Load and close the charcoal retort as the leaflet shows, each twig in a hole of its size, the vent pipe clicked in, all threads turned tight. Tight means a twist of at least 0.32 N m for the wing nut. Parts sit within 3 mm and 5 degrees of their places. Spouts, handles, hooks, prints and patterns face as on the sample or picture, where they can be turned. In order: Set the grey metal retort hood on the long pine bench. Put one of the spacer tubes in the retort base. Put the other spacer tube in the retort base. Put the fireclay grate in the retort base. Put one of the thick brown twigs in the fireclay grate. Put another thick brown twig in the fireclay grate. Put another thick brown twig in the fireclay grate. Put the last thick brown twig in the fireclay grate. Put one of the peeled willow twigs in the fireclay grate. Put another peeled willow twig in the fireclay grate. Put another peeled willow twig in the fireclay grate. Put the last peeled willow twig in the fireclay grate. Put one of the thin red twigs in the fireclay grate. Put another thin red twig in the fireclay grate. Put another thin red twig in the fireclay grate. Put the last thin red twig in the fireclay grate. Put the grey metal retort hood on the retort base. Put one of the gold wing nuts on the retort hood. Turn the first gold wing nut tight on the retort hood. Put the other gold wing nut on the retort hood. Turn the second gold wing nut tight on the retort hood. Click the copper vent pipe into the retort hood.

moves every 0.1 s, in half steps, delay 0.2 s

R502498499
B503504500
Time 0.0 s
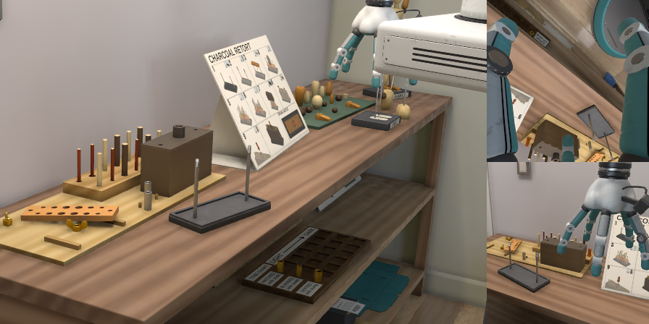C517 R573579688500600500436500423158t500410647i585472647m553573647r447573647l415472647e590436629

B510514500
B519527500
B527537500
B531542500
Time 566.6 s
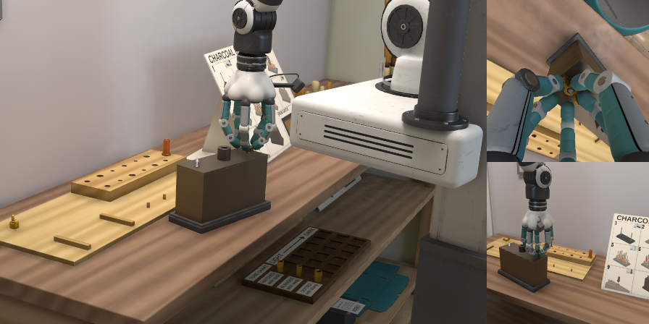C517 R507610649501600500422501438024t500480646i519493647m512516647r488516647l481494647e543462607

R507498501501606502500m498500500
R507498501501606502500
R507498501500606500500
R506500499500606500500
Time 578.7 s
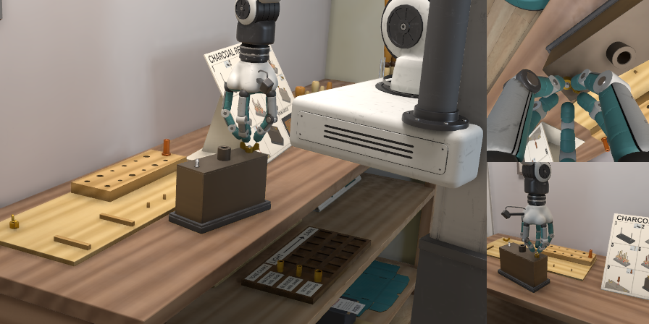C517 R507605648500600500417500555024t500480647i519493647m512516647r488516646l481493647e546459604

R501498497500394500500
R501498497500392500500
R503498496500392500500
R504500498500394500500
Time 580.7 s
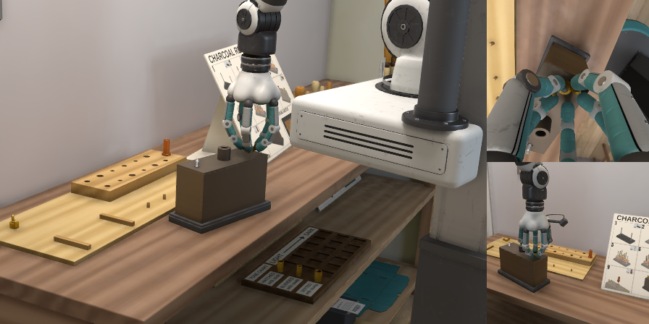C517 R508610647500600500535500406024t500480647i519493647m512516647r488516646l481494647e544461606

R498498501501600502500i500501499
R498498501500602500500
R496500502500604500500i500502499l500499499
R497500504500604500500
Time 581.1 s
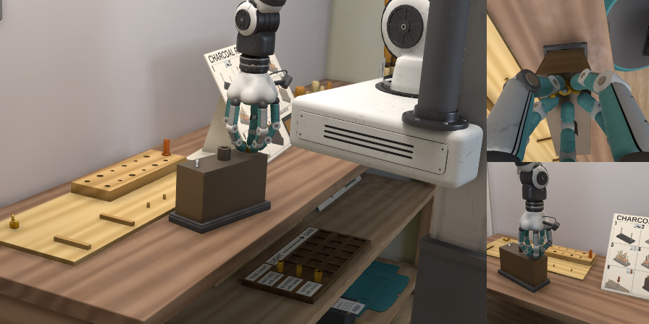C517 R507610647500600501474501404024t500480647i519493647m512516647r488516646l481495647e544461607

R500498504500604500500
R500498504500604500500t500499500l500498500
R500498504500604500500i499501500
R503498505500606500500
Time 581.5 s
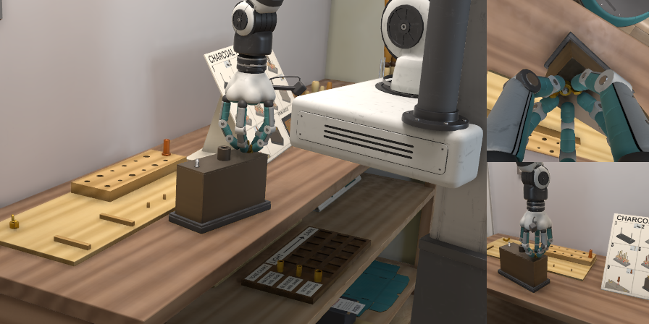C517 R506611648501600500413501450024t500480647i520494646m512516647r488516646l481495646e543462607

R503498505501608502500
R503498505501608502500i499501500l501497501
R504498505500608500500t500501500
R506500504500610500500
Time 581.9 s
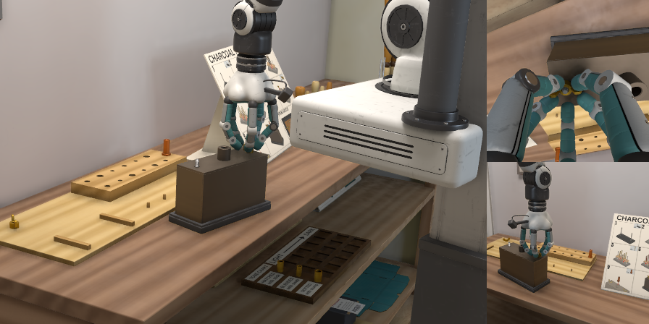C517 R506611649500600500404500527025t500479647i519494647m512516647r488516646l481495646e543462608

R506500504500610500500
R508498503500608500500
R507498501501608502500i498501499
R509500500501606502500
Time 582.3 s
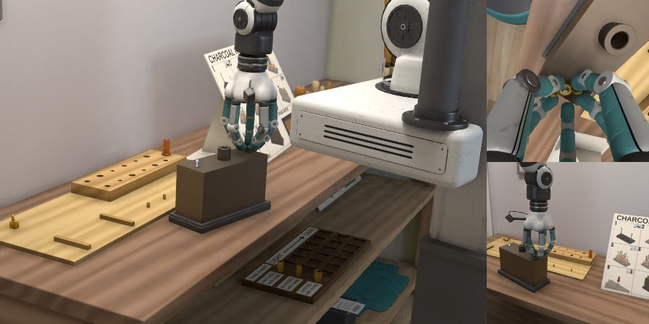C517 R507611650501600500463501593024t500480647i519494647m512516647r488516646l481493647e543462608

R508500498500606500500
R508498498500604500500
R507498497500604500500
R507500497501604502500
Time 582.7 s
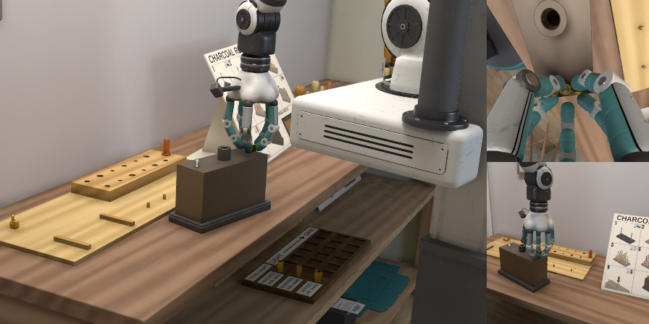C517 R508611650500600500532500595024t500480647i519494647m512516647r488516646l481493647e544462608

R505500496501604502500l500499499
R505498496500604500500l500500499
R504498494500604500500
R504498494500596500500
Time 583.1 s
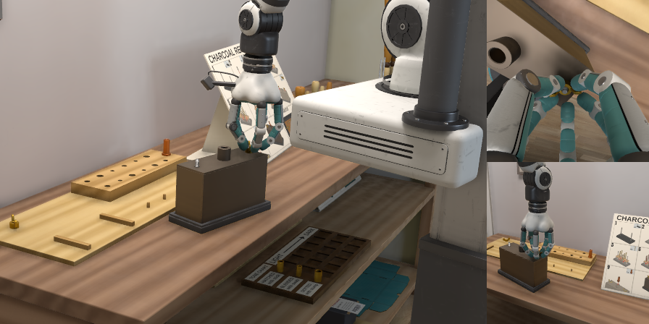C517 R509611649500600500589500545024t500480647i519494647m512516647r488516646l481493647e544461608

R503498496500560500500t500499500
hold
Ri499502499
hold
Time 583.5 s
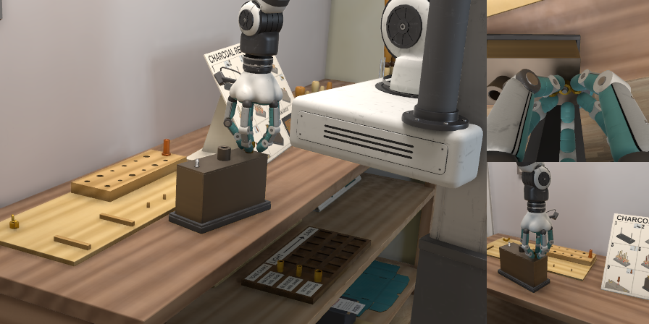C517 R509611648500600500600500491024t500480647i519493647m512516647r488516646l481494646e544461607

R502496499t500501500l501500500
R503480501500492500500
R503466501500480500500
R503472501500472500500
R503488501500462500500i500499500
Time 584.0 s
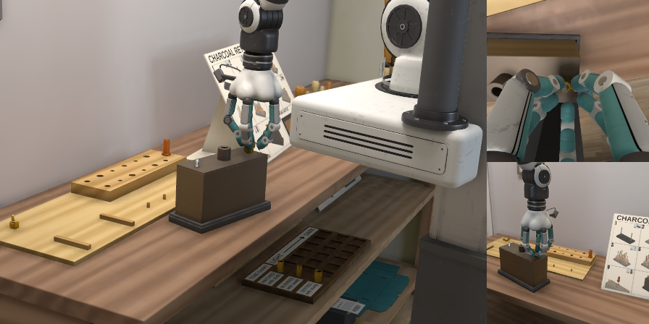C517 R509608648500600500600500496024t500480647i519495646m512516647r488516646l481494646e545460607

R499498503500436500500l499500500
R498498505500410500500i501499501
R497498504500398500500
R498498501498394501500
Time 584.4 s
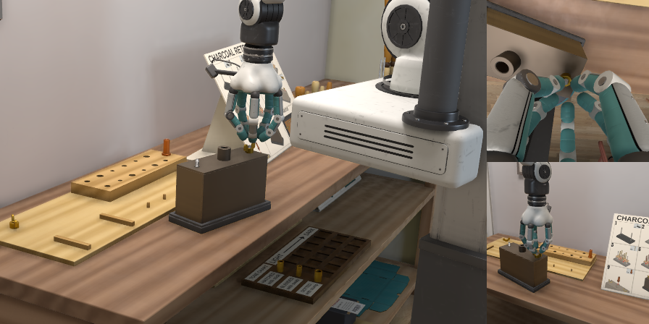C517 R509606649500600500594500535024t500480647i518494646m512516647r488516646l481494646e547459605

R497498499498392501500
R497500499500392500500
R498500496500392500500
R500498496500394500500
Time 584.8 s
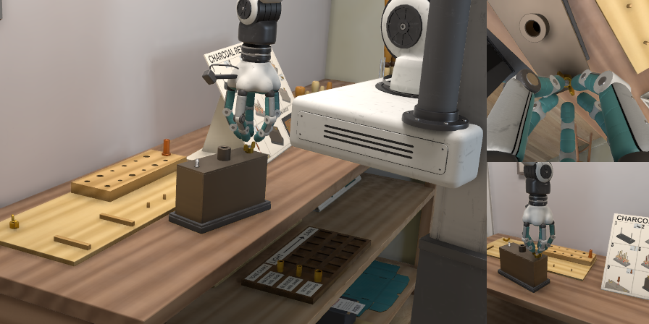C517 R508606649500600500540500591024t500480647i519494647m512516647r488516646l481494646e546459605

R500498496500394500500
R502498495500392500500
R504498494500392500500
R505498496500392500500
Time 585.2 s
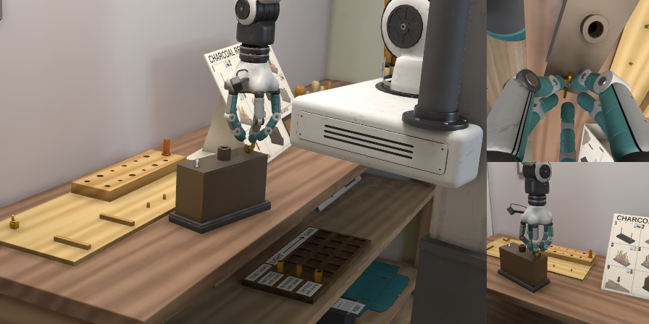C517 R507606648500600500462500593024t500480647i519494647m512516647r488516646l481494646e546459605

R505498497498394501500
R506498499498396501500
R507500501500398500500
R507500501500398500500
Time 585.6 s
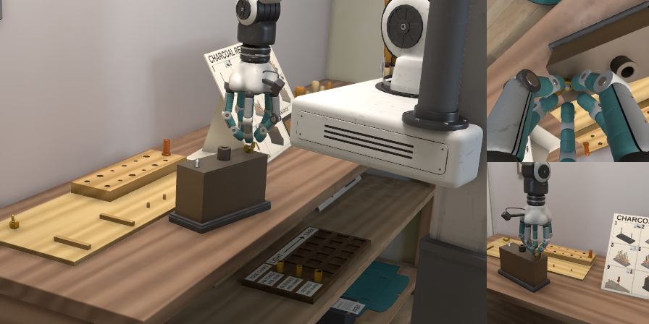C517 R508606647500600499407501537024t500480647i519494647m512516647r488516646l481494646e546459604

R507498501500398500500
R508498503501398502500
R506498504501424502500
R503498501500466500500
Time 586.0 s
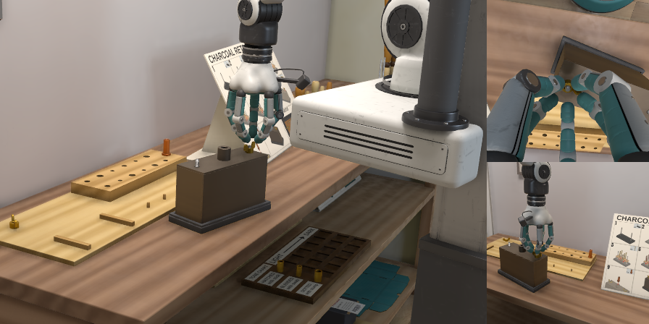C517 R509606648501600500407500462024t500480647i519494647m512516647r488516646l481494646e546459604

hold
hold
R503502501
R504516500
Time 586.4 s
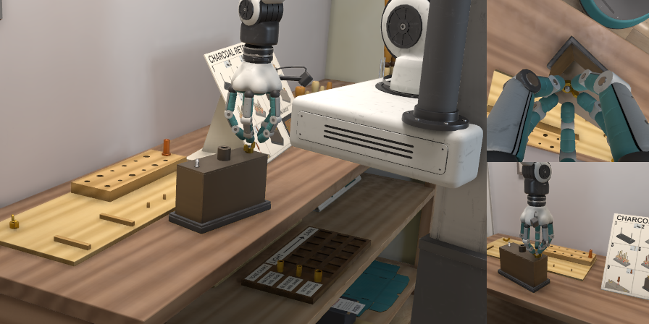C517 R509606648500600500420500441024t500480647i519494647m512516647r488516646l481494646e547459605

R504528498
R502524499500508500500
R500510500500520500500
R503502496500544500500
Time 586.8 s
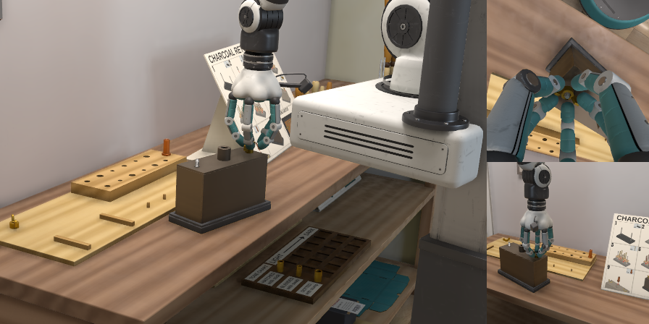C517 R509610648500600500419500441024t500480647i519494647m512516647r488516646l481494646e545461607

R502498495500568500500
R500498496500578500500l501500500
R500498496500576500500
R501498497500548500500m499501500l502499500
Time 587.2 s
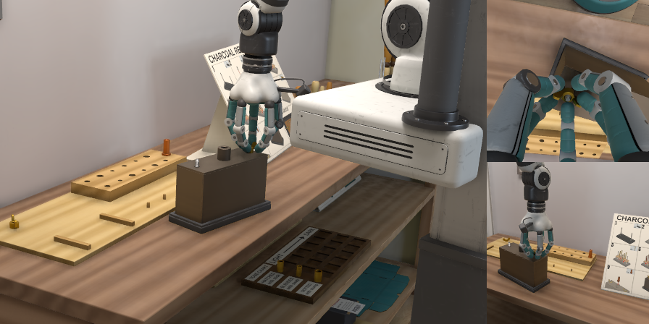C517 R509611648501600500403500476024t500480647i519494647m512516647r488516646l480494647e544461607

hold
Rl503499500
hold
R502500499500502500500
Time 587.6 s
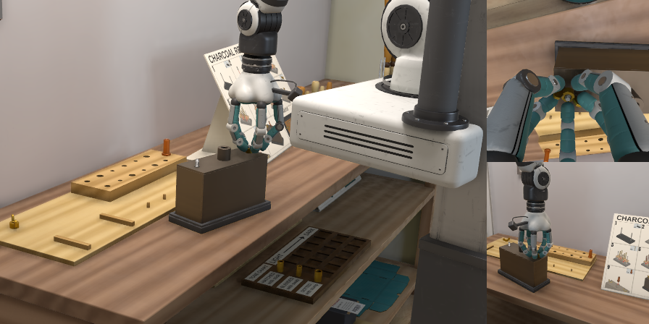C517 R509611647501600500400501505024t500480647i519494647m512516647r488516646l480494647e544461607

R502500499500516500500
R502498499501532502500l502499499
R501498497501538502500
R499498498500538500500
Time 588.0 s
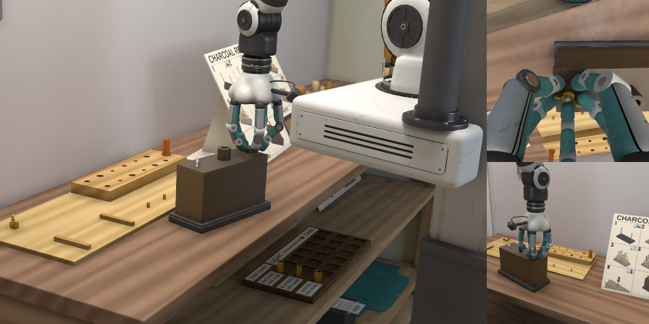C517 R509611647501600500401501513024t500480647i519494647m512516647r488516646l481494647e544461607

R499500498500538500500
R500500500500540500500m498501500
R502498499500540500500
R501498497500538500500l502500499
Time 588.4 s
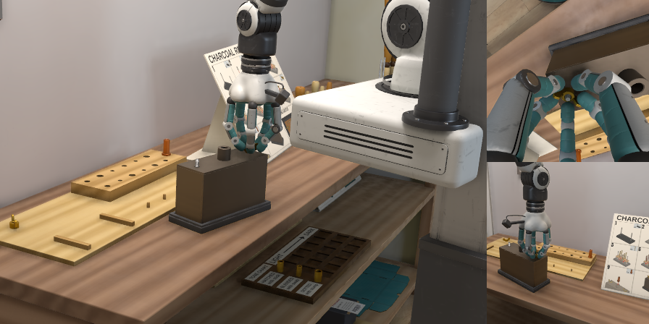C517 R508611647500600500410500544024t500480647i519494647m512516647r488516646l481494647e544461607

R499498498500538500500
R500498500500536500500
R502498499500522500500
Rm498502499l503499498
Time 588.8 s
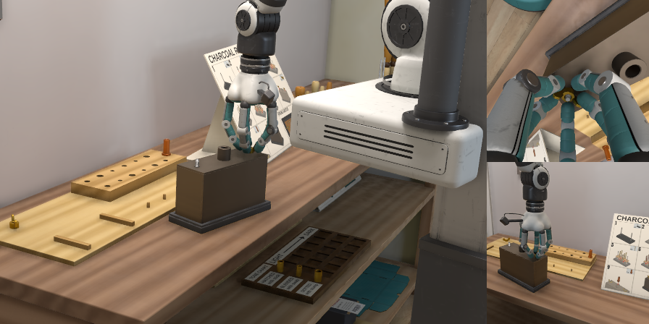C517 R508611647501600500426501568024t500480647i519494647m512516647r488516646l481494647e543461607

hold
hold
R502498499501512502500
R500498500501524502500m498501500l503499499
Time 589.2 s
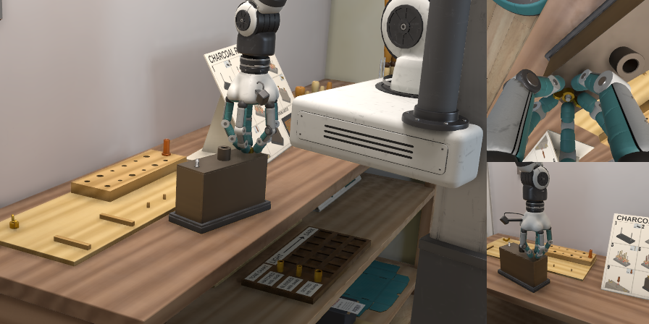C517 R508611647501600500428501570024t500480647i519494647m512516646r488516646l481494646e543461607

R500498500500528500500
R500498500500528500500
R500498500500528500500
R500498500500528500500m497501501l504499499
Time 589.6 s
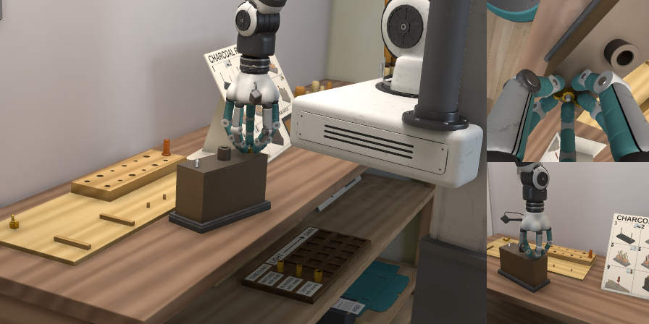C517 R508611647500600500441500581024t500480647i519494647m512516646r488516646l480494646e543461607

R500498500500528500500
R502498499500526500500
R503498501500516500500m497502500
hold
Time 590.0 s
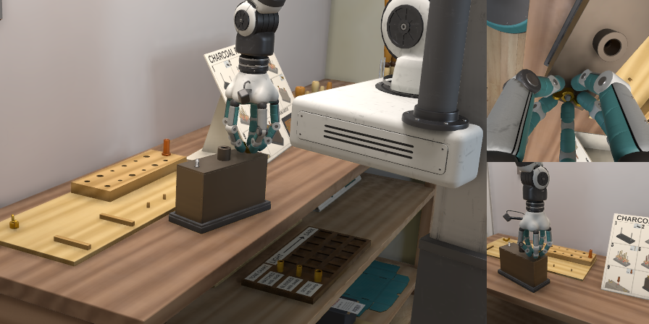C517 R507611647500600500459500591024t500480647i519494647m512515647r488516646l480494647e543461607

Rm496503500l506498499
hold
R502498499500502500500l506498498
R502498499500510500500m495504499
R502500499501518502500
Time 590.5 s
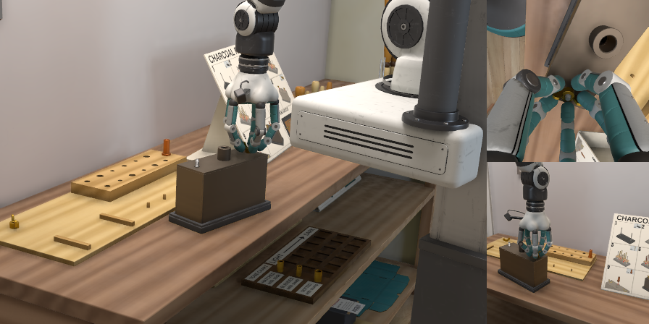C517 R507611647500600500463500593024t500480647i519494647m513515647r488516646l480494647e543461607

R502500499501522502500l506498497
R500498500500524500500m495504500
R500498500500522500500m494504500l506497498
R501498502500520500500
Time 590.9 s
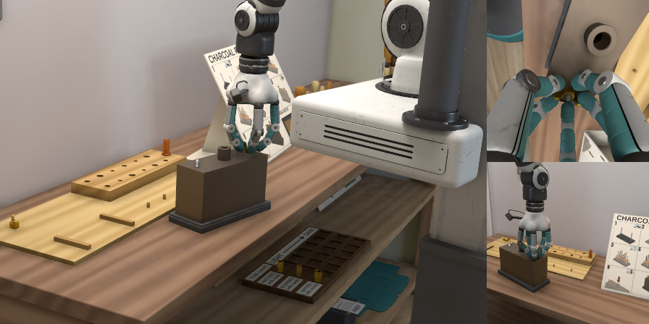C517 R507611647500600500473500596024t500480647i519494647m513516646r488516646l480495647e543461607

R503498501500514500500l507497497
Rm494505500l508497497
Rl508496497
Rm493505500
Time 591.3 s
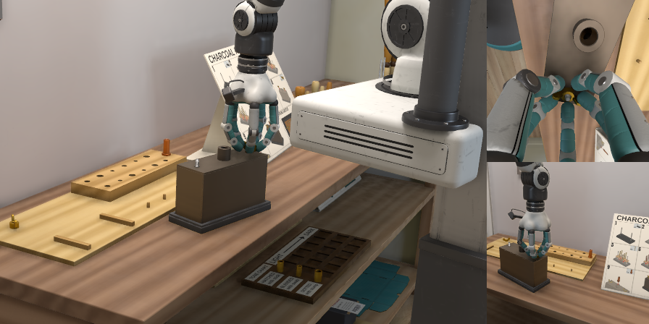C517 R507611647501600500486500599024t500480647i519494647m513515646r488516646l480495647e543462607

R502498499501502502500l508496497
R502500499501510502500m493506500
R503502501500518500500l509496497
R501502502498522501500m493506499
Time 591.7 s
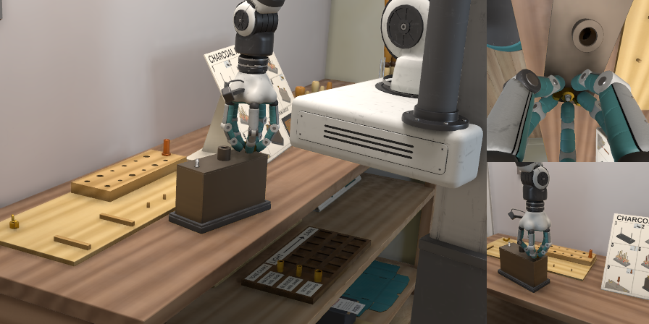C517 R507611647500600500488500599024t500480647i519494647m513515647r488516646l480495647e543461607

R501502502498524501500
R503504501500524500500m492506500
R502506499500522500500m492507500
R502504499500514500500l510495497
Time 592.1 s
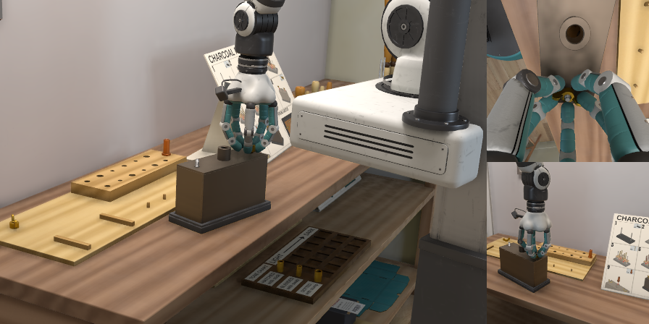C517 R507611647500600499503501600024t500480647i519494647m513515646r488516646l480494647e543462608

Rm492508501
hold
Rm491509501l511494496
R504504498500504500500
R502506499500512500500
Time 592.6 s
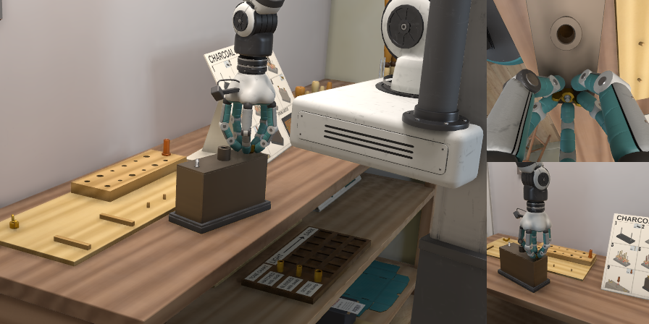C517 R507611647500600500510500599024t500480647i519494647m513514646r488516646l479495647e543462608

R503506501500520500500m491510501l511494496
R503506501498524501500l512493496
R502508499498524501500m490511501
R503508501500524500500
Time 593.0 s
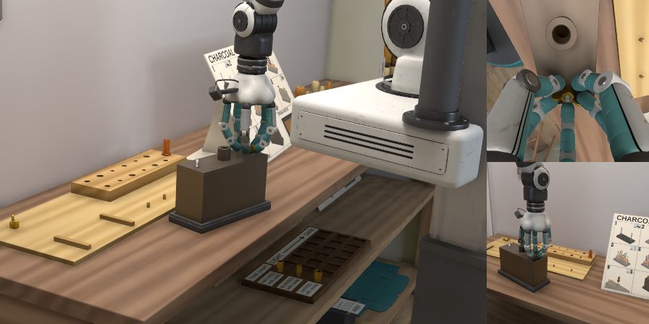C517 R507611647500600500519500598024t500480647i519494647m513514646r488516646l480495647e543462608

R503510501500522500500
R502508499500516500500m491509500r501500501l513493496
Rl513492496
Rm491511500r501499500l513492495
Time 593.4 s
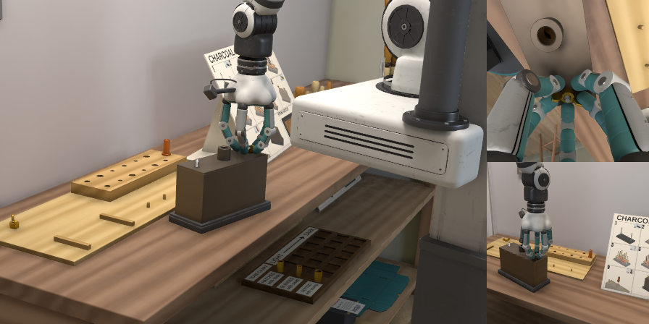C517 R507612648500600500532500595024t500480647i519494647m512515647r488516646l480495647e542462608

Rl513491495
Rm490511500
R502504499499510503500
R500504500499520503500l513490496
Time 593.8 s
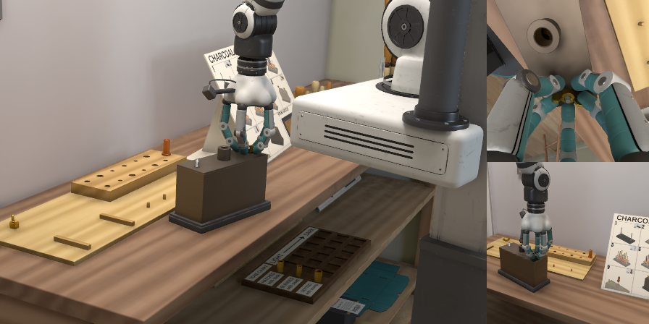C517 R507612647500600500534500594024t500480647i519494647m513515646r488517647l480496646e542462608

R500504500500524500500m489511501
R500504500500524500500m489512501
R500506500500524500500m488512501l514489495
R503506501500524500500r500498499
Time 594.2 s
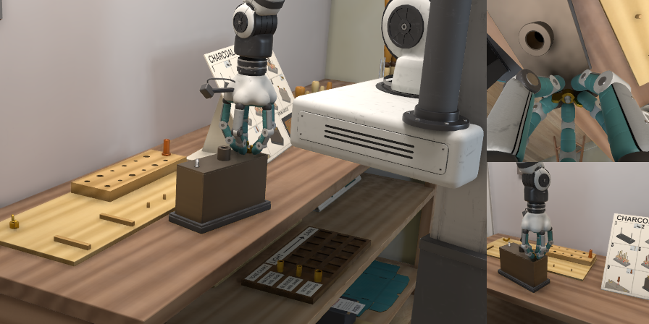C517 R506612648500600500545500589024t500480647i519494647m513515647r488517647l480496647e542462608

Rm487513500l515488495
R502506499m486514500
Rl516487495
Rm485515500r501498499l516487494
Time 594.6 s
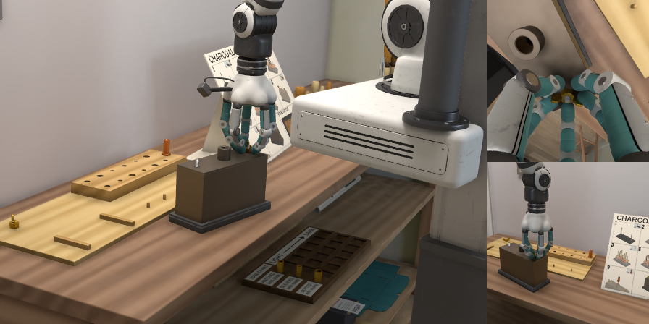C517 R506612648500600500554500584024t500480647i519494647m514513647r488516647l479496647e542463608

R502506499500506500500m485516500l517486494
R502506499501514502500
R502506499501520502500m484517499
R502506499500524500500l518485493
R502506499500524500500
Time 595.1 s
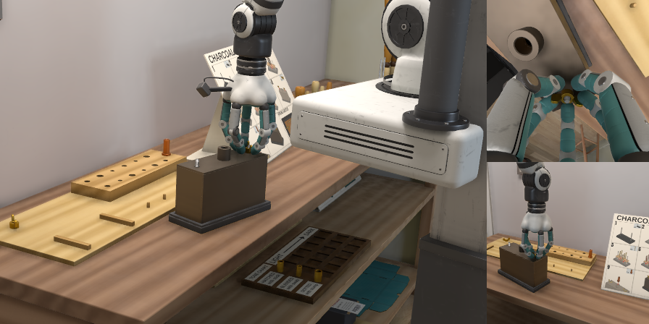C517 R506612648500600500557500582024t500480647i519494647m515513647r488517647l479496647e542462608

R502506499500524500500m483518499r501498498l519484493
R502504499501524502500m482518499l519483493
R502504499501518502500r501497499
Rm481519499r501497499l519482492
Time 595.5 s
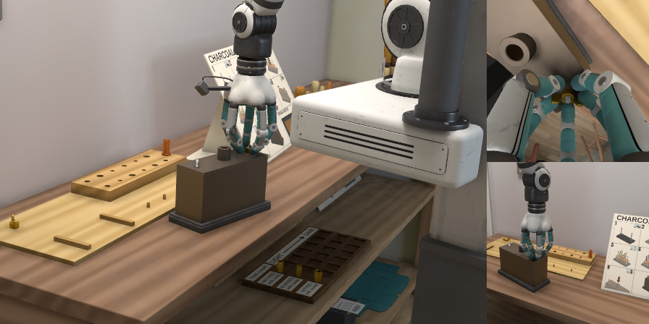C517 R506612648500600500567500574024t500480647i519494647m515513646r488517647l479497647e542463608

Rm480519499l520481492
Rm480520499
R502504499500502500500t500502500i498501500m486511501r500499500l513489497
R502502499500492500500t500505500i495502500m491502501l509496499
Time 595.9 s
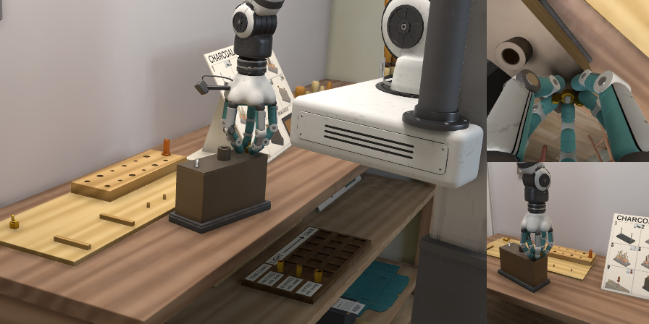C517 R506612648500600500571500570025t500480647i519494647m515514646r488517646l479497647e542463608

R502498499500480500500t500505500i494502499m493500500r499500500l507498499
R503494496500474500500t500505500i494502500m493498500l508499499
R503492496501474502500t500505500i494501500m492496499l504498499
R502494499501484502500t500505500i495501500
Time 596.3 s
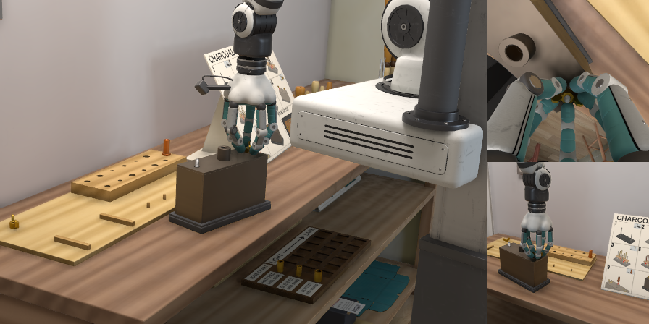C517 R506611648500600500563500578021t500485647i515496647m513513647r488517647l480496648e542462608

R502496499t500505500i494502499m494495499
Rt500506499i493502500m494495498
Rt500506499i492502501m493494498
Rt500506499m492493500l504499498
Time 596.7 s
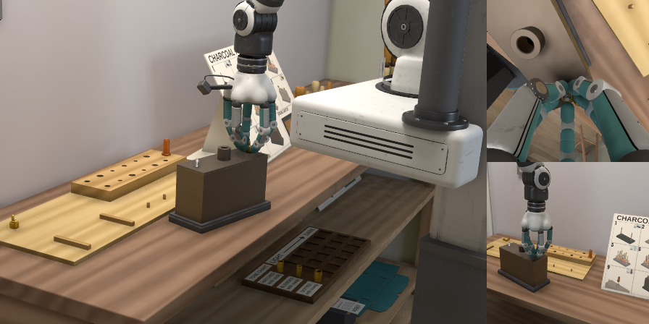C517 R506611648500600500555500584015t500489647i511497648m510510648r487517647l480496648e543462607

Rt500498499i496501499m494496500r505493500l510501498
Rt500494498i508497498m500503496r503496500l508500498
Rt500490498i509497496m502506495r501500500l505498497
Ri510497497m502507495r499502499l503497496
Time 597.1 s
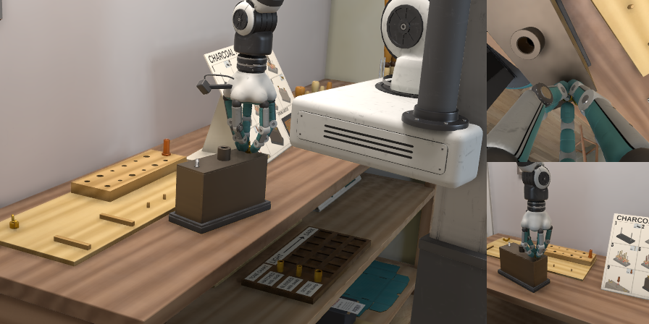C517 R506611648500600500555500584013t500490649i510497651m509510652r488516647l480496648e543462607

Ri506499498m501508497r498502499
Ri503499499m500507499l503496497
R503496501m500507500r498502500l503496498
R503486501m499506501r499500500
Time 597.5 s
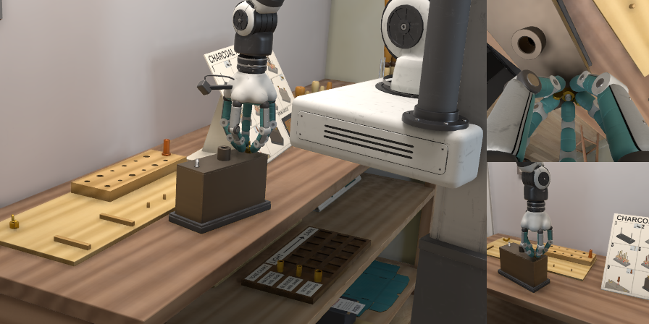C517 R506611648500600500555500583022t500481647i518494647m512513645r489516646l481496647e543462607

R502474499
R499464498500498500500m497504501r501499500l505497498
R492460497500494500500t500497500i503499500m499504501r499502500l501497499
R468468493500486500500t500495500i505498500m502502501r498504500l494500501
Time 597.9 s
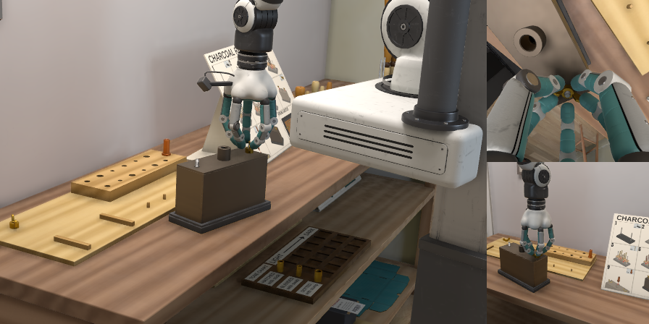C517 R506608648500600500555500583027t500480647i519494646m514518646r487517646l481493646e544460606

R441480488500474500500t500495500m503500500l493501502
R417496483500460500500l494501502
R403506481498450501500m501499500
R399514481498442501500
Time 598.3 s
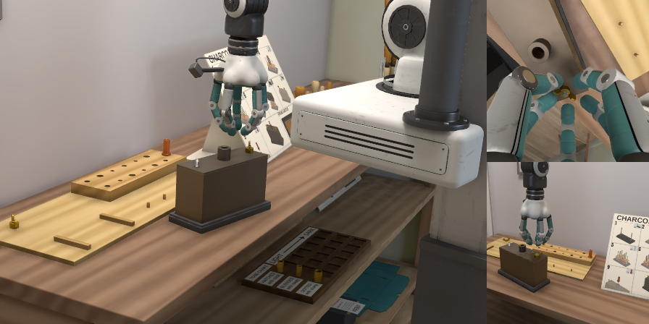C517 R499602646500600500545500589033t500476647i523492646m514521647r486519646l479492646e544459602

R400516480500438500500
R403518477500434500500
R404518474498430501500
R405518471499426503500
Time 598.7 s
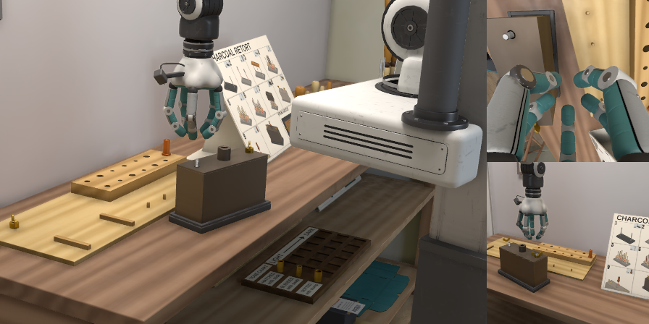C517 R474605642501600500499500600034t500475647i524492647m515520647r486520646l476492647e529467603

R408518468499424503500
R410518463501424502500
R412518457501424502500
R414518452499422503500
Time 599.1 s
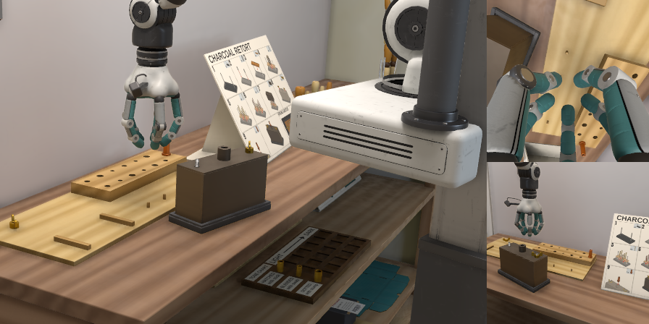C517 R456609636501600499452501588034t500475647i524492647m515520647r486520646l476492647e519474602

R416518449498422501500
R419518445500426500500
R420518442501428502500
R422518437499430503500
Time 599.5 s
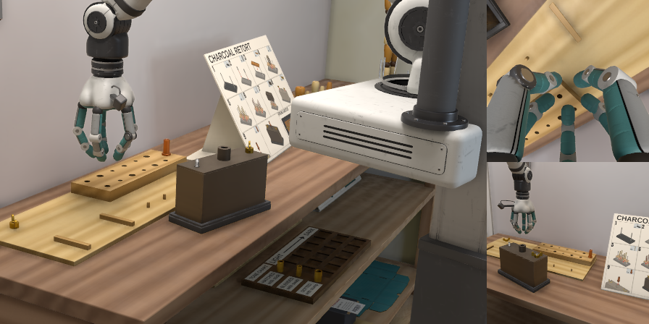C517 R436613626501600500411501546034t500475647i524492647m515520647r486520646l476492647e508484598

R424520436499434503500
R426524435501440502500
R428528436500444500500
R436530444498454501500
